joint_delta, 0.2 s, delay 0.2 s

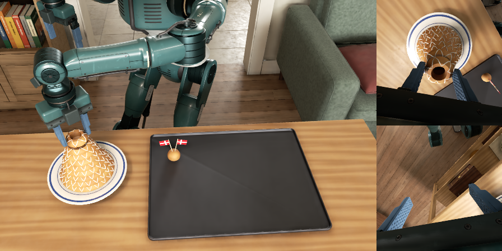R joints 98 46 -74 129 -72 103 -95, 317 -152 240, 0 0 -100, 0 100 0, 110. L joints 101 21 -97 63 -80 92 -68, 580 135 195, 1 0 -100, -94 34 0, 54. Torso joints 362. Base. Camera 904 663 802, -59 -36 -72, -52 86 0

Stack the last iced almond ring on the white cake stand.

L491502497508495490505494
